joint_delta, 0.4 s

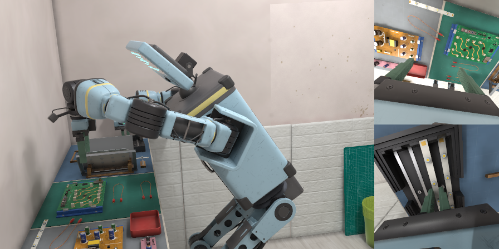R joints 126 91 -97 90 -92 86 -93, 411 -627 817, 1 -4 -100, 100 4 1, 13. L joints 151 39 -98 93 -68 99 -126, 526 213 1022, 0 0 -100, 0 -100 0, 110. Torso joints 314. Base. Camera 356 1505 1411, -13 -96 -24, -99 15 -6

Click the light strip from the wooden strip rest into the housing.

R489496495481523485484488 B500500500
